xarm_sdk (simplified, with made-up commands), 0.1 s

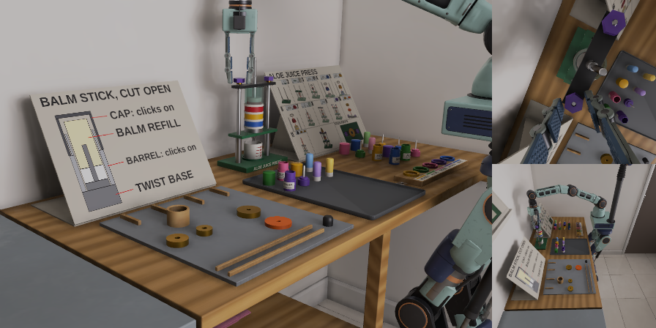R 656 265 273, 0 1 -100, -76 -65 0, 39. Base. Camera -426 1430 441, 65 -72 -26, -74 -67 1
arm.set_servo_cartesian([656.3, 265.2, 272.6, -179.9, 0.4, -49.5])
arm.set_gripper_position(241)
base.move(0.0, 0.0, 0.0)

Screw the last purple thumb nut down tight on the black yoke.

arm.set_servo_cartesian([656.2, 265.2, 272.8, -179.7, -0.1, -23.3])
base.move(0.1, 0.1, 0.0)
